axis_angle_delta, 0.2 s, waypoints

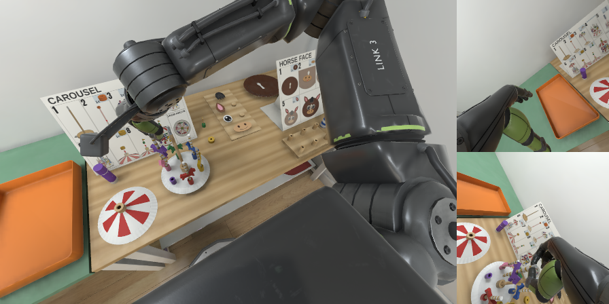R 409 2 284, 14 -11 -98, 86 51 6, 0, tips 18 35 106, 19 54 108, 7 45 62, -10 42 56, -22 42 51. L 331 484 396, -1 0 -100, -100 0 1, 96, tips 15 12 123, 21 -106 124, 4 -106 125, -13 -107 122, -28 -104 102. Base. Head -29 54. Camera 85 -31 587, 51 -28 -81, -48 -88 0

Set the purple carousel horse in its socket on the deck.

right position: 0.1 0.9 -4.9; rotation: 0.09 -0.05 -0.99 4.0; thumb: 0.1 0.5 -0.2; index: 0.1 -0.4 -0.2; middle: 0.0 0.0 0.0; ring: 0.0 0.0 0.0; little: 0.0 0.0 0.0
left position: 0.0 0.0 0.0; rotation: 0.61 -0.77 -0.19 0.1
base: 0.0 0.0 0.0
head: 0.1 0.0
